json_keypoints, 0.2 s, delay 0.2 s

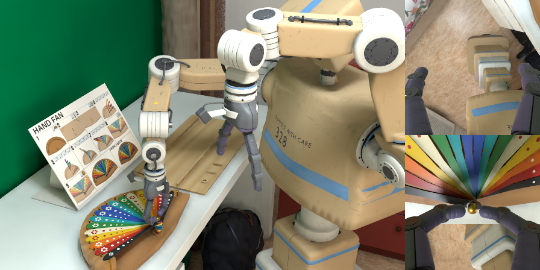R 409 -221 790, 0 0 -100, -79 -62 0, 17, tips 0 -17 130, 0 16 131. L 373 168 1168, 0 0 -100, 0 -100 0, 126, tips 0 75 146, 0 -74 147. Base. Camera 812 906 1678, -39 -80 -46, -90 44 0
{"right": {"points": [409.0, -221.1, 909.5, 423.7, -210.1, 789.5, 394.6, -232.9, 789.5], "thumb": [0.0, -17.2, 130.1], "index": [0.0, 16.4, 130.6]}, "left": {"points": [373.4, 167.9, 1288.0, 373.1, 95.0, 1167.9, 373.2, 241.1, 1168.0], "thumb": [0.0, 74.6, 146.0], "index": [0.0, -74.0, 146.6]}, "base": [0.0, 0.0, 0.000]}

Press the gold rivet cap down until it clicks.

{"right": {"points": [408.4, -221.0, 917.1, 422.9, -209.9, 797.0, 393.7, -232.8, 797.1], "thumb": [0.0, -17.5, 130.0], "index": [0.0, 16.0, 130.9]}, "left": {"points": [373.3, 168.0, 1288.0, 373.1, 94.9, 1168.0, 373.2, 241.0, 1167.9]}}
